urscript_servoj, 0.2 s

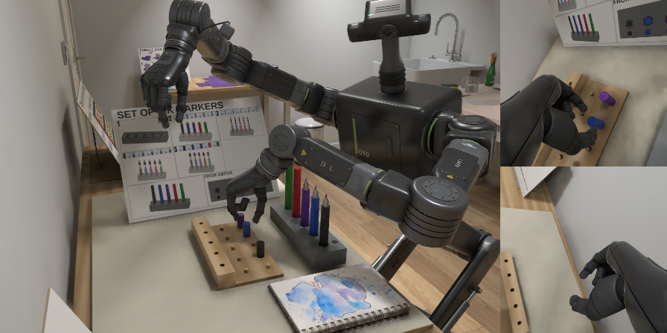R joints 130 23 -85 61 -84 79 -165, 649 -100 315, 0 0 -100, 89 45 0, 17, tips 15 25 124, 15 69 126, 6 44 74, -10 40 66, -21 39 60. L joints 94 23 -74 103 69 -70 27, 509 -44 71, 0 0 -100, -60 80 0, 17, tips 15 -24 124, 15 -70 125, 6 -44 74, -10 -40 66, -21 -39 59. Torso joints 150. Base. Camera 1026 709 536, -54 -77 -35, -81 58 -2
servoj([2.2626, 0.3984, -1.4919, 1.0696, -1.4661, 1.3748, -2.8823]) # right
rq_move(211) # right
set_thumb([0.015, 0.025, 0.124]) # right
set_index([0.015, 0.069, 0.126]) # right
set_middle([0.006, 0.044, 0.074]) # right
set_ring([-0.010, 0.040, 0.066]) # right
set_little([-0.021, 0.039, 0.060]) # right
servoj([1.6412, 0.4004, -1.2950, 1.8048, 1.2025, -1.2288, 0.4677]) # left
rq_move(209) # left
set_thumb([0.015, -0.024, 0.124]) # left
set_index([0.015, -0.070, 0.125]) # left
set_middle([0.006, -0.044, 0.074]) # left
set_ring([-0.010, -0.040, 0.066]) # left
set_little([-0.021, -0.039, 0.059]) # left
set_torso([0.150])
set_base([0.000, 0.000, 0.0000])

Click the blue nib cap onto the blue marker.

rq_move(210) # right
set_thumb([0.015, 0.024, 0.124]) # right
servoj([1.6293, 0.4034, -1.3007, 1.8109, 1.1893, -1.2209, 0.4719]) # left
rq_move(210) # left
set_index([0.015, -0.069, 0.125]) # left
set_middle([0.006, -0.043, 0.074]) # left
set_base([0.000, 0.000, -0.0001])
